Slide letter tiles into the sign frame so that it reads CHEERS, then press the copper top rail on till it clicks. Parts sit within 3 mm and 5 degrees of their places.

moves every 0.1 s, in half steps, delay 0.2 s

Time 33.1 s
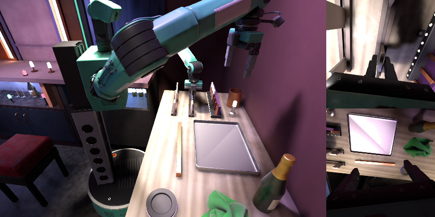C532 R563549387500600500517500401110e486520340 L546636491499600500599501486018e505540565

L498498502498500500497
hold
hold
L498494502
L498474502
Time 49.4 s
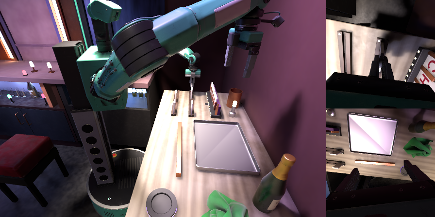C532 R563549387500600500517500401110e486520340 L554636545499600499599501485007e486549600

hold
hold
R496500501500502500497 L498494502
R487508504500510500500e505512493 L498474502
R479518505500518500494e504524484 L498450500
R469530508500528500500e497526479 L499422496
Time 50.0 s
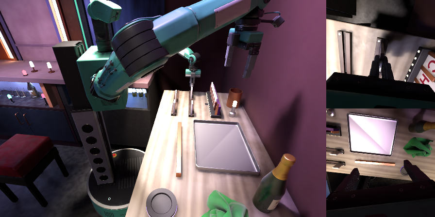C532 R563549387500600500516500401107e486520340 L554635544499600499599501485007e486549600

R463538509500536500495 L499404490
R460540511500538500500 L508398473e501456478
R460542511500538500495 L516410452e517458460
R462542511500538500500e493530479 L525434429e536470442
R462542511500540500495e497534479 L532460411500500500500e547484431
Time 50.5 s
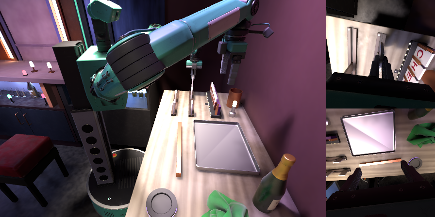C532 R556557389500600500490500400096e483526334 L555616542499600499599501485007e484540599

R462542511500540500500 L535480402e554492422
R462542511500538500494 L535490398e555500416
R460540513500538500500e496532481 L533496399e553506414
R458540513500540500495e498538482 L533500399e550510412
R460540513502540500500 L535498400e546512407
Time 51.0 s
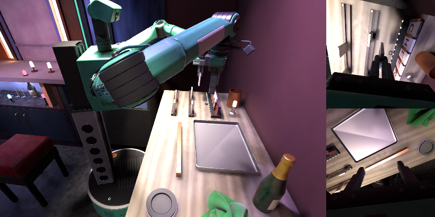C532 R547569392501600500457500410080e480533329 L564606519499600499599501485007e495535581

R462542513502538500495 L535498400e543516405
R460540513500538500500 L535498400e539520400
R460540513500538500494 L535498402e533522397
R462540513500538500500e495526489 L533498401
R462540513500540500495e497528490 L533498403
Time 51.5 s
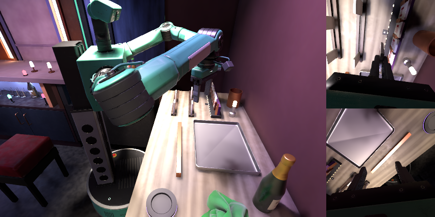C532 R537581395500600500428500431070e477540324 L573606493499600499599501486007e507538557

R462542513500540500500e500534488 L527508419
R462540513500538500495e500534488 L520518442
R464542514500538500500e497526492 L510520471
R468544512500538500495e495518493 L501514492
R472544511500538500500 L498504504
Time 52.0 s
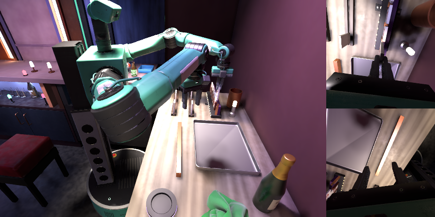C532 R528592397501600500408500460054e476548321 L582608470498600500599501485007e512544532

R473548509500538500500
R473568509500532500500e503538492
R475588507502522500500e505548495 L498498500500500498500
R481602506502518500500
R489606505500516500500
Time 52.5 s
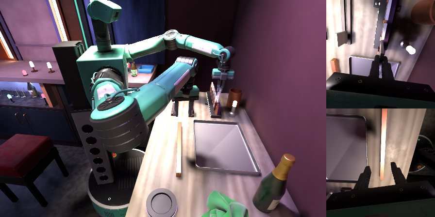C532 R521606400501600500400500492049e475554319 L582610469499600499599501485007e512546531

R494608503500514500500e516534504
R498604502500514500500e516540502
R498584502500512500500
R498560502500508498500
R498530502
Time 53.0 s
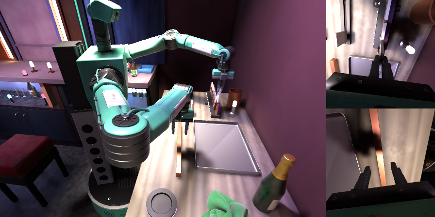C532 R518634400499600500400499507049e477564318 L582610469500600499599500485007e512546531

hold
hold
hold
hold
hold
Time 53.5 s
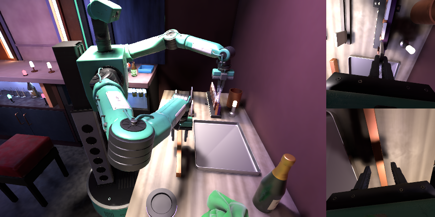C532 R518643400500600500401500510049e479567319 L582610469500600499599500485007e512546531

R498496502
hold
R498496504
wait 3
L496502503
L498508504
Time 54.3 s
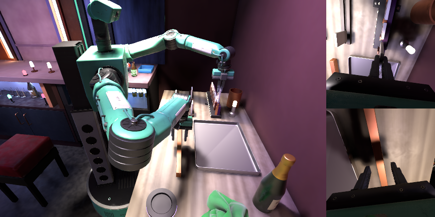C532 R518642400500600500401500510049e479567319 L582610469500600499599500485007e512546531

L498518504
L498526504
L496532501
L498534502
L496546501
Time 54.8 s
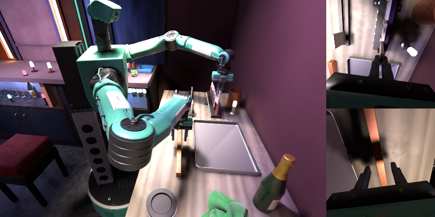C532 R518642400500600500401500510049e479567319 L582615469500600500599500485007e513547531

L496556501
L496558501
L496548501
L496534501
L496518501
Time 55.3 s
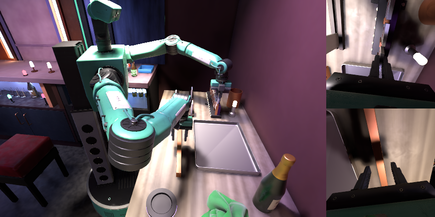C532 R518642400500600500401500510049e479567319 L582628469500600499599500485007e514554532

L496506501
hold
hold
R498520498500500500494 L496500501500500500523
R499542496500500500482
R499548496
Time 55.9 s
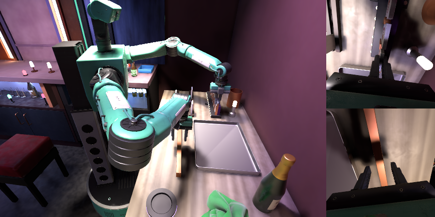C532 R518642400500600500401500510049e479567319 L582632469500600499599500486007e515557531

R498538500
R498520502
hold
hold
R498498502500500500469
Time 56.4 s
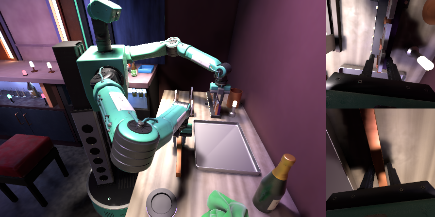C532 R519652400500600500401500510031e481569319 L582632469500600499599500485030e515557532

hold
hold
hold
R498494502 L498492502
R498472502 L498464504
R498442502 L497434510500502500506
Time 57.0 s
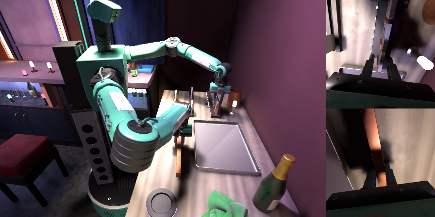C532 R519652400500600500401500510020e481569319 L582632469500600499599500485030e515557531

R498414502 L496432534500512500500
R499394506 L494448562500524500509
R508388517 L497468584498534502500e492480563
R518394531 L498478595498538502507
R532410550 L498484596500538500500
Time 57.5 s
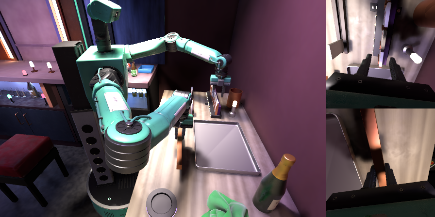C532 R519636400500600500401500510020e477567318 L582620475500600500597500477044e513550538

R544426568498502500500e580436553 L495484598500538500508
R554452584 L496486596500538500500
R559474590 L496486596500538500507
R560492594 L496484596502540500500
R561498592502502498500 L496484596502538500508
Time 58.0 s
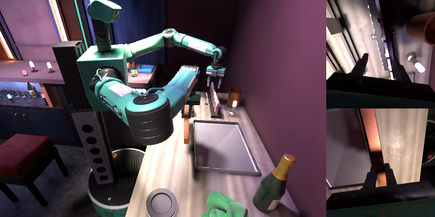C532 R528615414500600499401500511020e492553328 L582616500500600499584499445059e509547558

R562502595e579478591 L496484596500538500500
R562502595e574480596 L496484596500538502507
R562502595 L496484596500538502500
R563500593500502500500 L496484596500538500508
R563502593 L494486596500540500500e476504543
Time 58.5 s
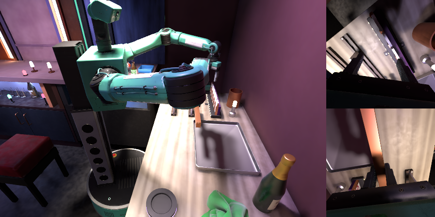C532 R545614438500600500401500512020e514546351 L581612524499600499559499420081e503547575

R562502595 L494484596500540500507e477502539
R563502593 L496484594500538500500
R563500593 L496484590500536500504
R563502593500502498500 L497488574502530500500
R565502593 L497490554502522500500
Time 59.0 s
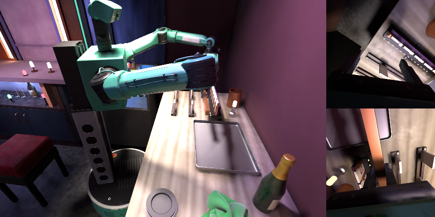C532 R561615463499600499401499513020e528546377 L581608549499600498528499404096e496547588

R565502591e521516616 L497494526500512500500
R565502589 L497496508500504500500
R565502589500502498500 L496496498
R561504587
R552520569
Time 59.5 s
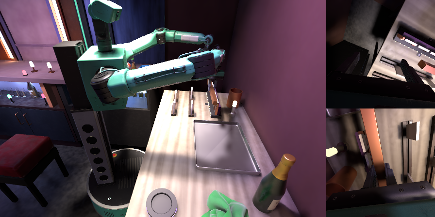C532 R578616488499600499401499514020e534549406 L581607562499600499511499401100e493549592

R536536547
R520532519
R508520501
hold
hold
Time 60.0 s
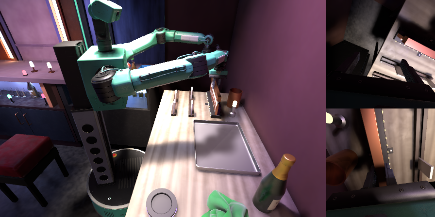C532 R589622505499600499401499514020e534558430 L581607562499600499511499401100e493548592

hold
hold
hold
hold
R497498494 L497496494
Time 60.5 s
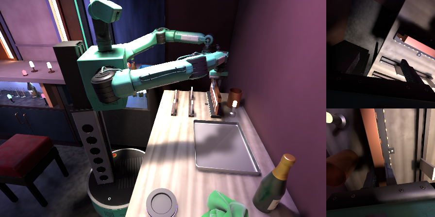C532 R589623505500600499401500515020e534558429 L581607561499600499511499401100e493548592

R495498491
hold
hold
hold
R496500501
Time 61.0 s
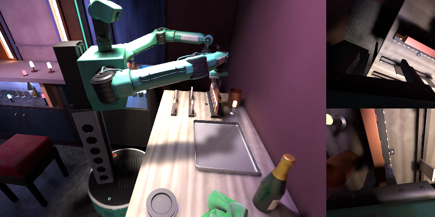C532 R589623504500600499401500515020e534558428 L581607561499600499512499401100e493548592

R495504505
R496508503
R496512499
R499516496
R499516496
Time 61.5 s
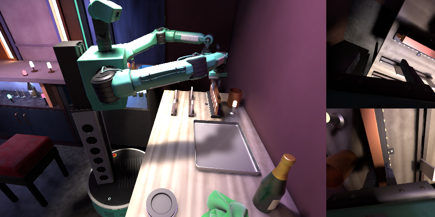C532 R589624505500600499401500515020e534559429 L581607561499600499511499401100e493548592

R498508498 L499498496
hold
hold
hold
hold
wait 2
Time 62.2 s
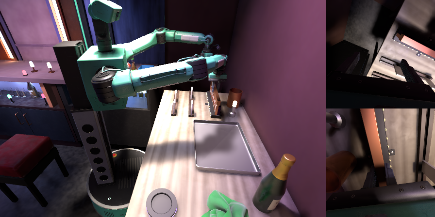C532 R589627505500600499401500515020e535561429 L581607561499600499511499401100e493548592

hold
R496506498
R496516498
R498522498
R498520498
R498524500
R498530500
R498530500
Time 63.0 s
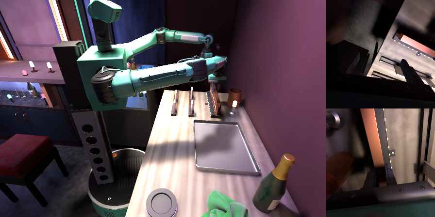C532 R589630505500600500401500515020e535562429 L580607561499600499511499401100e493548592

hold
R498520500
R498508500
R498498500
R498490500
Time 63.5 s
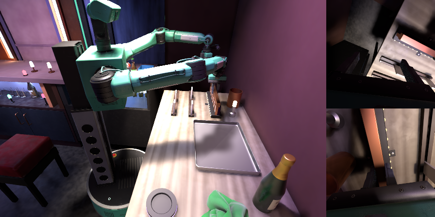C532 R589630505500600500401500515020e535563430 L580607561499600499511499401100e493549592

hold
hold
R498494500500500500527
R498496500
hold
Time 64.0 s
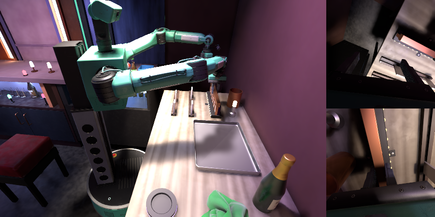C532 R589630505500600499401500515020e535562429 L581607561499600499512499401100e493548592

R496494499 L494498499
R496466498 L480494499
R490436497500500500508 L462488501
R465420491 L449484504
R435424486500500500510 L443484507
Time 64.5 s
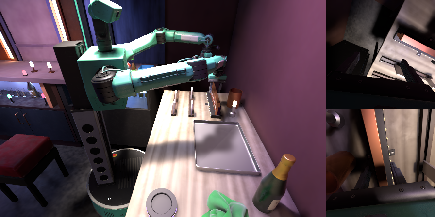C532 R589628505500600499401500515047e535561429 L579607561499600499512499401100e492548593

R414438481e495444447 L443484507e466488532
R408452480500500500504 L445484505e466486528
R419466484 L451488504
R439476488 L461490503
R467488494 L478494501
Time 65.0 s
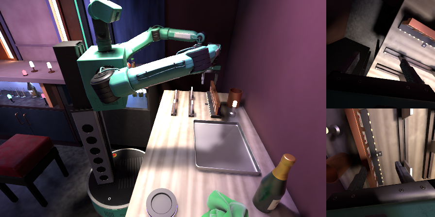C532 R573611502501600499401501515069e533547418 L566603563499600499511499401100e481545603

L492496499
hold
hold
hold
hold
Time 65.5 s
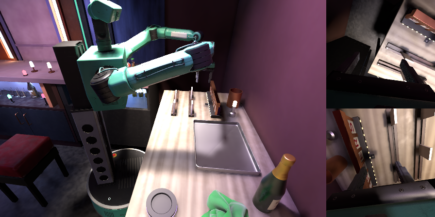C532 R565608501500600499401500515069e533543414 L561602564499600499512499401100e478544606

hold
hold
hold
hold
hold
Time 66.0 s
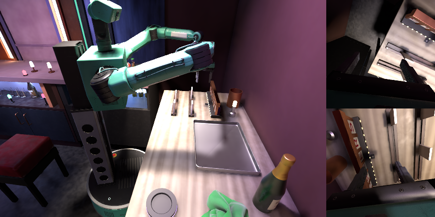C532 R565608501500600499401500515069e533543414 L561602564499600499511499401100e478544606

hold
hold
hold
hold
hold
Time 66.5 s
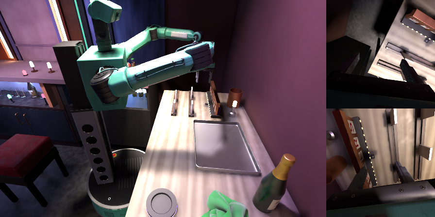C532 R565608501500600499401500515069e533543414 L561602564499600499511499401100e478544606

done
